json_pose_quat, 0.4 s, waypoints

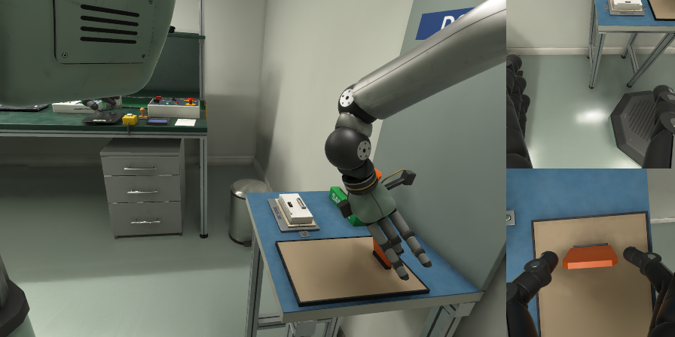R 434 -408 75, 33 -41 -85, -77 -64 1, 67, tips 0 -43 145, 23 99 132, 0 41 146, -23 102 130. L 349 351 264, 46 -69 -55, -83 -56 0, 126, tips 0 76 145, 23 -74 147, 0 -74 147, -23 -74 147. Base. Camera -137 -392 425, 81 43 -40, 50 -87 7
{"right": {"position": [0.434, -0.408, 0.075], "rotation": [0.120, 0.870, -0.409, 0.248], "gripper": 0.067, "thumb": [0.000, -0.043, 0.145], "index": [0.023, 0.099, 0.132], "middle": [0.000, 0.041, 0.146], "ring": [-0.023, 0.102, 0.130]}, "left": {"position": [0.349, 0.351, 0.264], "rotation": [0.223, 0.778, -0.415, 0.416], "gripper": 0.126, "thumb": [0.000, 0.076, 0.145], "index": [0.023, -0.074, 0.147], "middle": [0.000, -0.074, 0.147], "ring": [-0.023, -0.074, 0.147]}, "base": [0.000, 0.000, 0.000]}

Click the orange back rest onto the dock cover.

{"right": {"position": [0.433, -0.408, 0.060], "rotation": [0.119, 0.870, -0.408, 0.248], "gripper": 0.068, "index": [0.023, 0.103, 0.128], "middle": [0.000, 0.043, 0.146]}}
